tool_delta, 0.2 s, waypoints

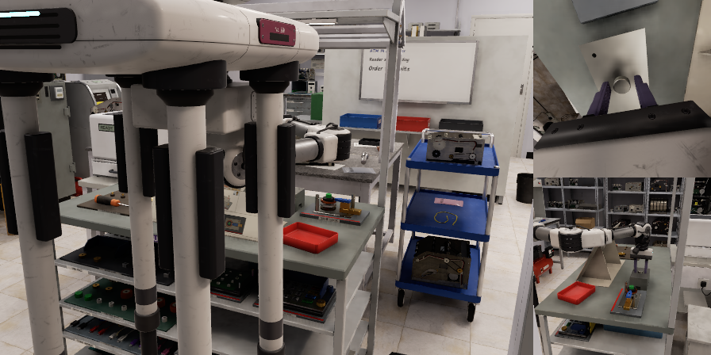R 60 436 1569, 1 100 0, -42 0 -91, 42. Base. Camera 514, 0 25 97, 100 -1 0

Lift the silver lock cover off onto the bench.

R500500500500500500500 B500500500
